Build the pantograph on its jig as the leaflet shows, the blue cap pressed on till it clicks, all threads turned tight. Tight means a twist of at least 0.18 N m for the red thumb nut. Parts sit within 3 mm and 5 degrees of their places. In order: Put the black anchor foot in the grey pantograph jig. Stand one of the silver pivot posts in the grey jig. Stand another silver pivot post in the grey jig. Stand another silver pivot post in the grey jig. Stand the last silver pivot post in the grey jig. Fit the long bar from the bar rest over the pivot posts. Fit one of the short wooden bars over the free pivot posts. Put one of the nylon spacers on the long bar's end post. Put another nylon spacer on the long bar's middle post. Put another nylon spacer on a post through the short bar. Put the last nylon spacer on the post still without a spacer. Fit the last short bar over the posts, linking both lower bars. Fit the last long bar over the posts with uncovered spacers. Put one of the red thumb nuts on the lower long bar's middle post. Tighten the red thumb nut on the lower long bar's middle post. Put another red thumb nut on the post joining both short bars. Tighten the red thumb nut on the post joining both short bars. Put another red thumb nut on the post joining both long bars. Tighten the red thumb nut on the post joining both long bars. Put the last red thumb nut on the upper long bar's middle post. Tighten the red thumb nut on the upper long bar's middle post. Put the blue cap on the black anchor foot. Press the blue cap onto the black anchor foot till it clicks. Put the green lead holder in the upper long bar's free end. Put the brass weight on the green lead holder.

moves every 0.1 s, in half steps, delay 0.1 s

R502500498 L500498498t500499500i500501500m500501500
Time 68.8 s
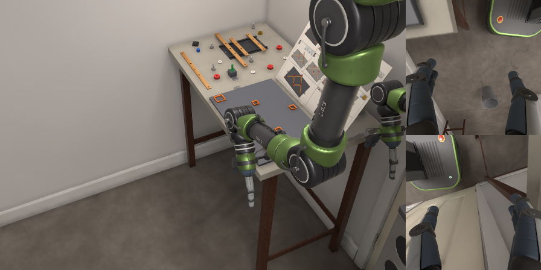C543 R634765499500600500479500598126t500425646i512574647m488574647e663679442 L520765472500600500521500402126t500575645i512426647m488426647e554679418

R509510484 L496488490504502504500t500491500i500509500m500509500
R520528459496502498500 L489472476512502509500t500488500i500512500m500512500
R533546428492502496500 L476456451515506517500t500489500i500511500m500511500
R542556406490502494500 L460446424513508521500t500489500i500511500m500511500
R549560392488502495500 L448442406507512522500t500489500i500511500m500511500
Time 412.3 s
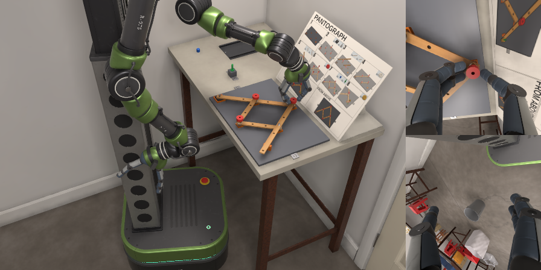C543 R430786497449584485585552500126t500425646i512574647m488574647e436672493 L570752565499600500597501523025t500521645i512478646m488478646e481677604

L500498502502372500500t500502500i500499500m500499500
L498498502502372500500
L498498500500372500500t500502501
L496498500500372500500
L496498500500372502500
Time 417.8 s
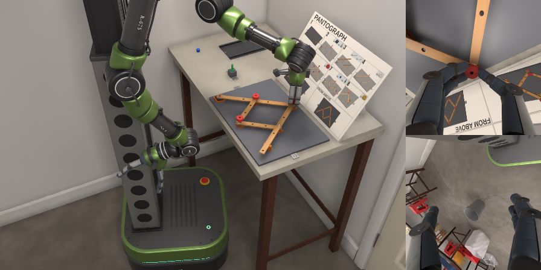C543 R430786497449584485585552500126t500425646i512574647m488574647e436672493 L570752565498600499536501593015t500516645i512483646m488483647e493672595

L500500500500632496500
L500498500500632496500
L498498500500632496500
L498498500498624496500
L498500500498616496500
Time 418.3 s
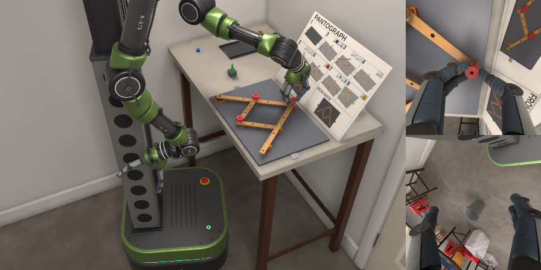C543 R430786497449584485585552500126t500425646i512574647m488574647e436672493 L570752564498600500598502519015t500516645i512483646m488484647e480677605

L500500500498592496500
L500498500498556496500
hold
hold
hold
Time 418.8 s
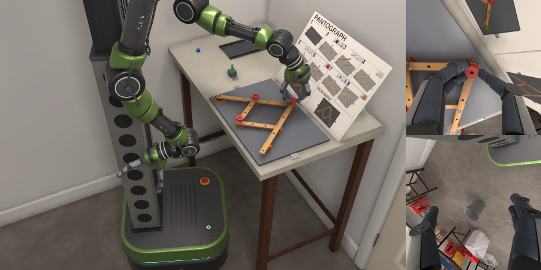C543 R430786497449584485585552500126t500425646i512574647m488574647e436672493 L570752564500600500595500468015t500516645i512483646m488484647e478678607

hold
Lt500495499i500504499m500505499
L500498502500496500500t500499500i500501500m500501500
L500498502500484500500t500501500i500499500m500499500
L500498502500464500500t500502500i500497500m500497500
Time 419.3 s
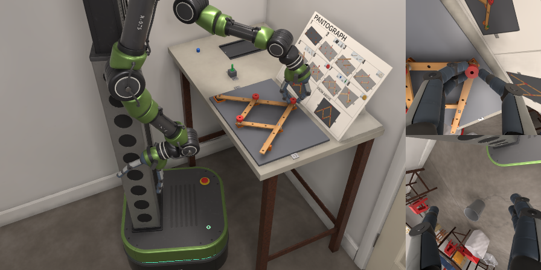C543 R430786497449584485585552500126t500425646i512574647m488574647e436672493 L570752564500600500596500471017t500517645i512482646m488483647e478678607

L498498502500436500500t500503500i500496500m500496500
L498498502500410500500t500504500i500496500m500496500
L498498502502392500500
L500500502502380500500i500499500
L500498500502374498500
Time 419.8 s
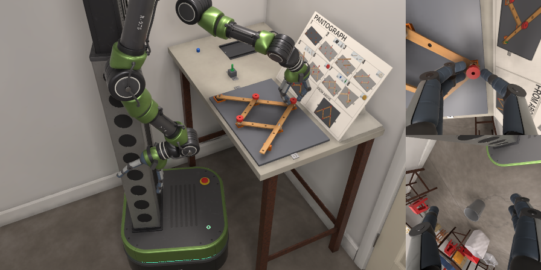C543 R430786497449584485585552500126t500425646i512574647m488574647e436672493 L570752565499600500593501537026t500522645i512478646m488478647e482677603

L500498500500372498500t500501500m500499500
L498498502500372500500i500499500
L498498502500372500500t500502500
L498498502502372502500
L496498500502372502500
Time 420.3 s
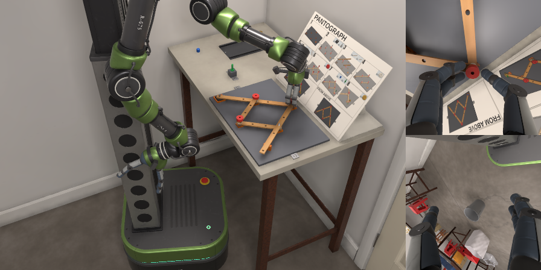C543 R430786497449584485585552500126t500425646i512574647m488574647e436672493 L570752565500600499520501598029t500524645i512477647m488477647e497670593

L496498500500372502500
L496498502500372500500
L498498502500372500500
L498498502500372502500
L496498500500374502500
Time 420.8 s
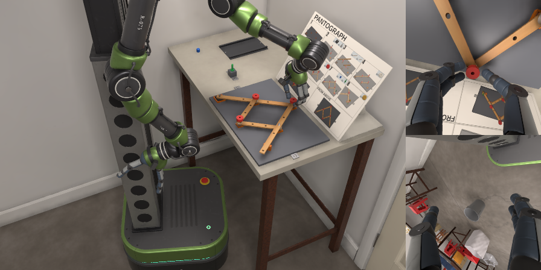C543 R430786497449584485585552500126t500425646i512574647m488574647e436672493 L569752565501600500429501570029t500524645i512477647m488477647e511662589

L496498500500374502500
L498498500500372500500
L498498502498372500500
L498498500498372500500
L498498500498372500500
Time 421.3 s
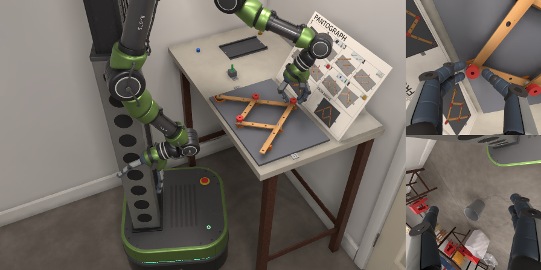C543 R430786497449584485585552500126t500425646i512574647m488574647e435672493 L569752564501600500402501479029t500524645i512477647m488477647e511664596

L498498500498372500500
L498498500498372500500
L498498500498372500500
L498498500498372500500
L498500500500374500500
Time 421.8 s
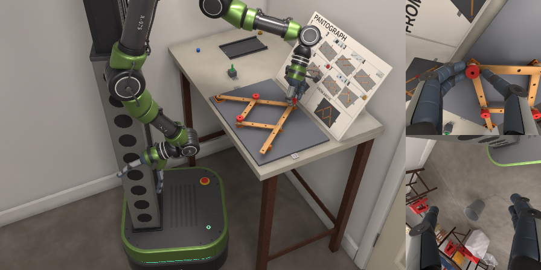C543 R430786497449584485585552500126t500425646i512574647m488574647e436672493 L570752564500600500464500407029t500524645i512477647m488477647e496673604

L498500500500374500500
L498500500500374500500
L500498500500372498500t500499500i500501500m500503499
L500498500500378498500t500496500i500505500m500506499
L500498500500388496500
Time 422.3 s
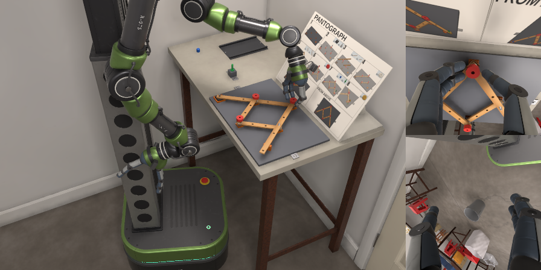C543 R430786497449584485585552500126t500425646i512574647m488574647e436672493 L570752564499600501557501418027t500523645i512478647m488479647e481677608

L500498500498406496500t500496500i500505500m500505500
L500498500498438498500t500496500i500505500m500504500
Lt500496500i500505500m500504500
L500500500t500499500i500501500m500501500
L500502500500508500500t500496499i500503499m500503499
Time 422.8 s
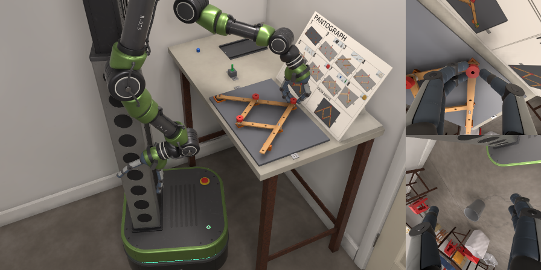C543 R430786497449584485585552500126t500425646i512574647m488574647e436672493 L570752564500600500587500450019t500519646i512483647m488484647e478678608

L498502500502542500500t500492497i500506498m500506498
L498502500500576500500t500490496i500508497m500509497
L498502500500604500500i500508497m500508497
L498500498498620500500t500490496i500510496m500508497
L498500498498628500500i500509497
